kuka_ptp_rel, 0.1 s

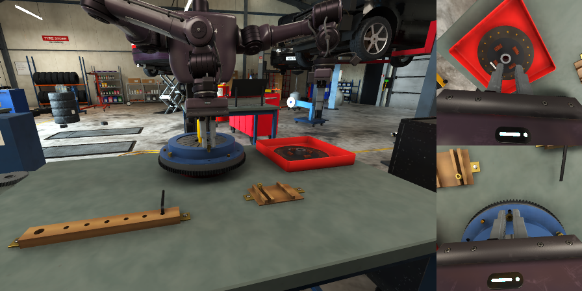R joints 99 20 -113 94 -66 -5 -17, 523 -60 971, 22 0 -98, 0 -100 0, 11. L joints 122 70 -124 112 -83 9 0, 423 350 1046, 0 0 -100, 77 -63 0, 20. Torso joints 806. Base. Camera 1068 -154 1135, -93 21 -29, 22 98 -1

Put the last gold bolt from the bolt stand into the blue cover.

R: PTP_REL {A1 -0.36, A2 -0.07, A3 -0.18, A4 -0.25, A5 0.30, A6 -0.25, A7 -0.17}
R: GRIP(0.0)
